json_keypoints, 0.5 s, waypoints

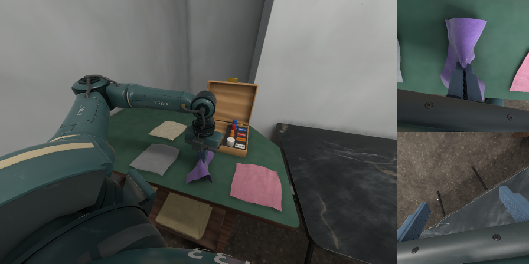R 378 -401 181, 0 0 -100, 0 100 0, 110. L 351 263 57, -1 0 -100, 26 -97 0, 2. Base. Head 41 35. Camera 95 58 410, 61 54 -58, 66 -75 0
{"right": {"points": [377.9, -401.4, 300.8, 378.0, -466.4, 180.8, 377.9, -336.4, 180.9]}, "left": {"points": [352.0, 262.9, 177.2, 353.8, 252.5, 57.2, 348.1, 273.7, 57.3]}, "base": [0.0, 0.0, 0.000], "head": [0.720, 0.619]}

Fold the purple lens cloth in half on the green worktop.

{"right": {"points": [377.9, -401.4, 300.7, 377.9, -466.4, 180.7, 377.9, -336.4, 180.7]}, "left": {"points": [352.9, 263.7, 191.6, 354.6, 252.8, 71.5, 348.6, 275.0, 71.6]}, "base": [0.1, -0.1, -0.001]}
